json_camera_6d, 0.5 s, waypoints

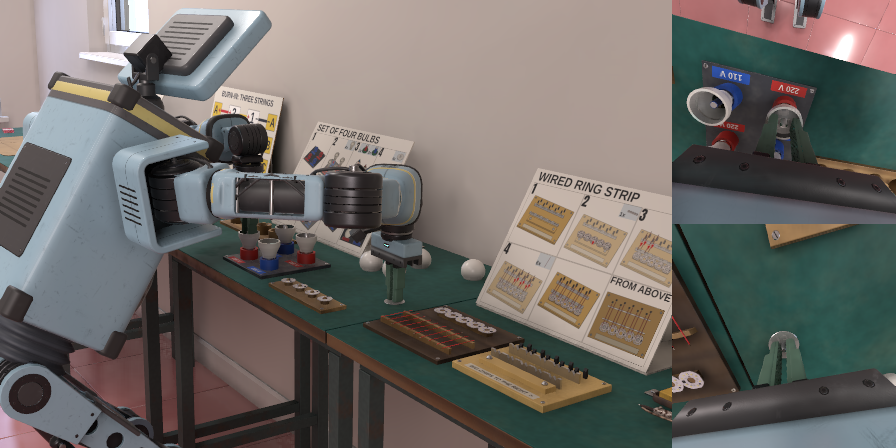R 119 142 1898, -1 97 24, -54 -21 81, 8. L -199 13 2164, -1 97 23, -54 -20 82, 18. Base. Camera 603, 1 -97 -24
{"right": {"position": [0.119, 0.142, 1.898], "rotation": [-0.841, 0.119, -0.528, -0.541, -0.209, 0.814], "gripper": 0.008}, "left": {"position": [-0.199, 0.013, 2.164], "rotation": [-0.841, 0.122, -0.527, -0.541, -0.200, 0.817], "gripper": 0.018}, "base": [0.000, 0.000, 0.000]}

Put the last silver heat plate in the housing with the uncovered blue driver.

{"right": {"position": [0.116, 0.137, 1.899], "rotation": [-0.841, 0.118, -0.528, -0.540, -0.210, 0.815], "gripper": 0.000}, "left": {"position": [-0.200, 0.006, 2.162], "rotation": [-0.841, 0.122, -0.527, -0.541, -0.200, 0.817], "gripper": 0.014}, "base": [0.000, 0.000, 0.000]}
